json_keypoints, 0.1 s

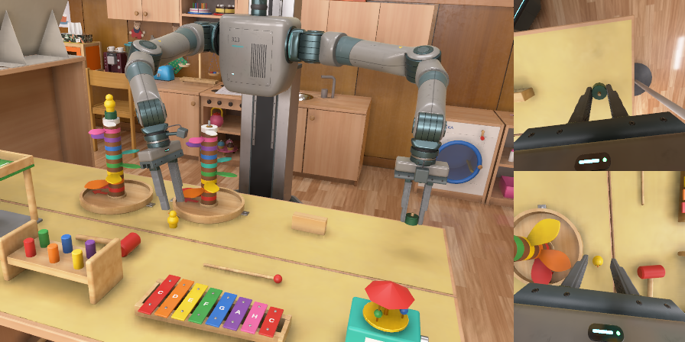R 756 65 83, 3 26 -97, 100 -10 0, 54. L 546 701 94, 0 1 -100, -13 99 1, 34. Base. Camera 1709 724 639, -86 -36 -37, -40 91 4
{"right": {"points": [753.0, 34.6, 199.1, 719.1, 69.0, 83.1, 793.2, 61.6, 83.2]}, "left": {"points": [545.6, 700.3, 213.8, 542.5, 727.8, 94.0, 549.5, 674.3, 93.7]}, "base": [0.0, 0.0, 0.000]}

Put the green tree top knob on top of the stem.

{"right": {"points": [753.1, 34.9, 199.0, 719.3, 69.3, 83.0, 793.3, 61.8, 83.0]}, "left": {"points": [551.3, 630.4, 268.2, 545.4, 651.2, 148.1, 557.5, 608.9, 148.2]}}
